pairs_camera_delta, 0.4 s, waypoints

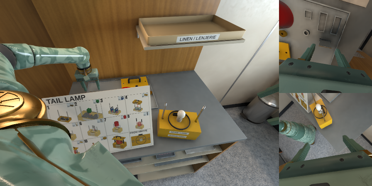R 427 45 412, -47 47 75, 36 -67 65, 110. L -282 -30 736, 0 70 71, -99 11 -11, 66. Base. Head 39 46. Camera 617, 0 -69 -72

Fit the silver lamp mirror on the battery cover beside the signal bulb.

R: position x=+0 y=+0 z=+0 | L: position x=+0 y=+30 z=+34 rotation rx=+1.1 ry=-0.4 rz=-0.3 | base forward=+0 left=+0 turn_left=+0.0 | head pan=-0.1 tilt=+0.0
